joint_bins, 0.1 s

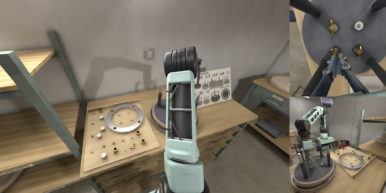R joints 19 43 -25 81 12 60 35, 483 -348 123, -7 -8 -99, 98 19 -9, 8. Torso joints 351. Base. Camera 3 108 681, 75 -25 -61, -31 -95 0

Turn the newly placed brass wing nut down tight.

128 127 128 129 128 128 128 63 128 128 128 128
